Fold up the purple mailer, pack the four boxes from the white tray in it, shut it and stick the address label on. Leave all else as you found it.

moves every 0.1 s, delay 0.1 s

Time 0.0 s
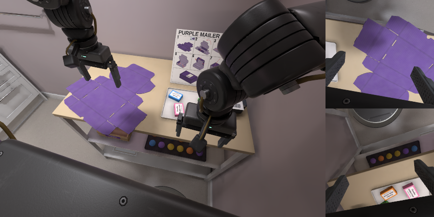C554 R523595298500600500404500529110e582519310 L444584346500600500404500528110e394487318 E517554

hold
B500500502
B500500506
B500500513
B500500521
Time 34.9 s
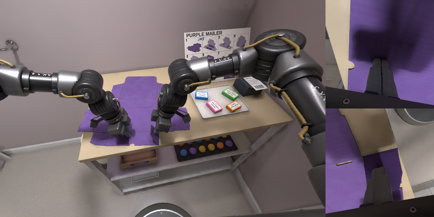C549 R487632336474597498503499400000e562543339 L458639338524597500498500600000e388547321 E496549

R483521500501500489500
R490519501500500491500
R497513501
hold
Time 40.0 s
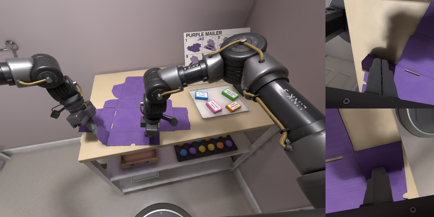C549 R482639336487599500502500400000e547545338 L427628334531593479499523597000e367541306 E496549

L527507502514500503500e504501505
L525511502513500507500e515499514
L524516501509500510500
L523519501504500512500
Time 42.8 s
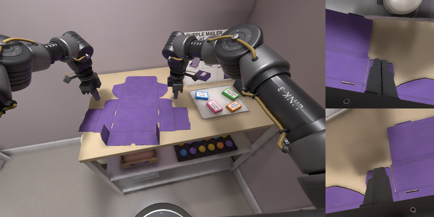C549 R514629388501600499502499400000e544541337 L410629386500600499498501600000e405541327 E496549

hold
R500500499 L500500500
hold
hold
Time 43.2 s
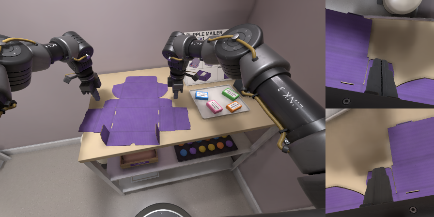C549 R514629388501600499502499400000e545541337 L410629386500600500498500600000e405541326 E496549

hold
R501516501 L502516501
R502530502 L503530502
R502535502 L503534501
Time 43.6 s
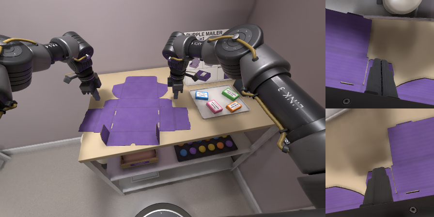C549 R514632388501600500502500400000e544545338 L411632386500600500498500600000e406545327 E496549

R501525503 L501525502
R499515500 L501515500
R497508498 L503508499
R495504498 L505504499
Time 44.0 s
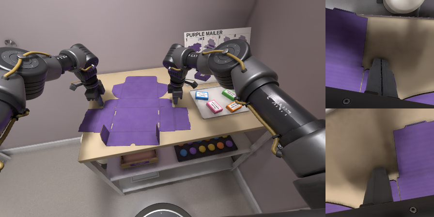C549 R515641389501600499502499400000e543549337 L411641386500600499498501600000e408550327 E496549

R493504499 L508505499
R490504499 L510505500
R490504500 L510505501
hold
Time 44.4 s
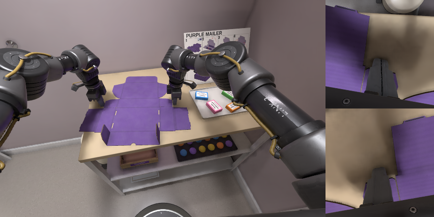C549 R513641389502600500501500400000e540551337 L413641387499600500498500600000e408550329 E496549

L507505501
hold
hold
R492503500507499502500 L506504500507501498500
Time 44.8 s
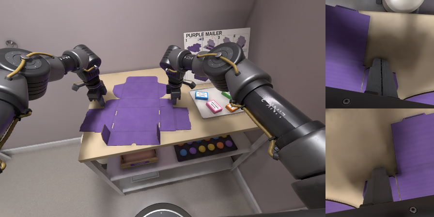C549 R513641389503600500501500400000e539551337 L413641387498600500497500600000e409550329 E496549

R492501500515498502500 L506502501515501498500
R492500500520498503500 L506501501520501498500
R492499500521499503500 L507500501520501498500
R492499500520499503500 L507499501521501498500
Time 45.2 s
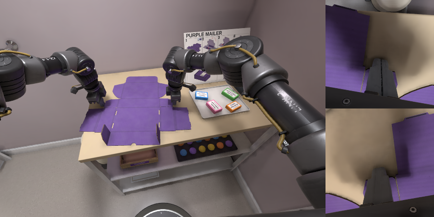C549 R513640389503599516502516401000e551547339 L413640387498599516498484599000e394547324 E496549

R491497500519499503500 L507498501520501498500
R491495500512498503500 L508495501513501498500
R490492499 L508492501
R490488499501498505500 L511488501501502496500
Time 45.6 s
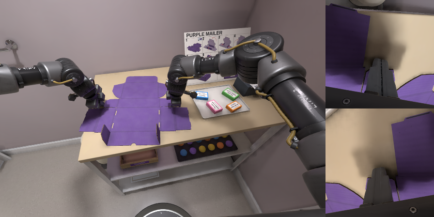C549 R513639389502592540503540408000e560545339 L413639386497592540498460592000e381547316 E496549

R489485499500497507500 L513484501500503493500
R484482499498495511500 L517482501499505489500
R479481499495494514500 L521481501496507485500
R472483499491493518500 L527484502492508482500
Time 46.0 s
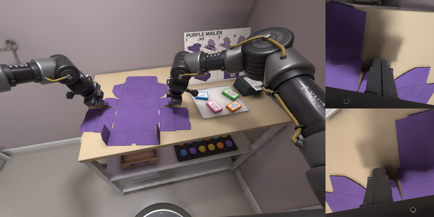C549 R510633389494592539503539408000e565542339 L415633386505592539498461592000e377545314 E496549

R473488500488494518500 L528487502489507482500
R472493501486495517500 L529492502487505483500
R472496500485496514500 L529496501485504486500
R472499499484498508500 L528500500485502491500
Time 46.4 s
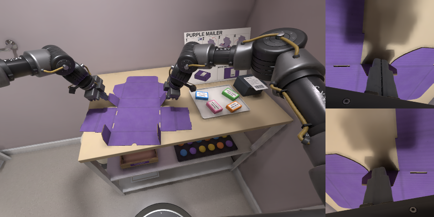C549 R502629389474593526502527404000e568543338 L424629387526593527498473596000e380545315 E496549

R473503499484499503500 L527502500484501496500
R474508499485500496500 L526508500485500502500
R475512498487500492500 L526511500487500507500
R475516498492501489500 L525515500492499511500
